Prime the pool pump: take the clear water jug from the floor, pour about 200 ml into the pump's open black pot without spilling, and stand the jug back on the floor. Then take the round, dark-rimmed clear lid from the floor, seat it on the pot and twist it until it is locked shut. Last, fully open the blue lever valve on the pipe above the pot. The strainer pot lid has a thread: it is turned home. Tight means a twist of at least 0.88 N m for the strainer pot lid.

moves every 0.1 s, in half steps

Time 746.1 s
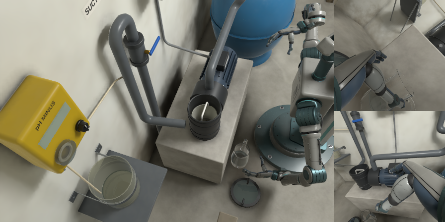C559 R616793511459568439414494551093t515490622i521603619m504605623r487605619l472601598e684811595 L586945408444497583583500556093t515523616i521384611m504383616r487382612l472387590e647868363

R500538500e499538498 L500538500e499538498
R500534500e497536499 L500534500e495534496
R500524500e496528498 L500524500e494526494
R500516500e497518499 L500516500e498516497
L500506500
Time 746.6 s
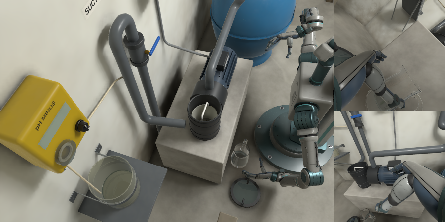C559 R616800511459568439414494551093t515490622i521603619m504605623r487605619l472601598e684819594 L586951408444497583583500556093t515523616i521384611m504383616r487382612l472387590e646875362

hold
hold
hold
L496504509
L493506519
L485512533
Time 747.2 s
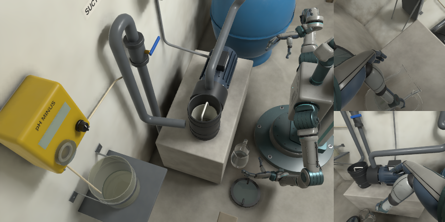C559 R616800511459568439414494551093t515490622i521603619m504605623r487605619l472601598e684819594 L585952410444496583583500556093t515523616i521384611m504383616r487382612l472387590e646877363

L479516546500502500500
L474514552
L472512550
L474508545
L476504541
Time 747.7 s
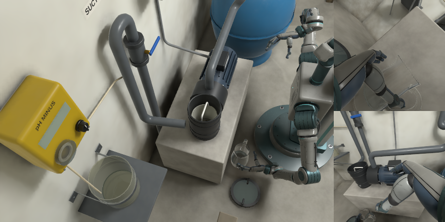C559 R616800511459568439414494551093t515490622i521603619m504605623r487605619l472601598e684819594 L579955423444496583583500556093t515523616i521384611m504383616r487382612l472387590e646884368

L477502538
L476500534
L482500528
L488500519e489506505
L492500510
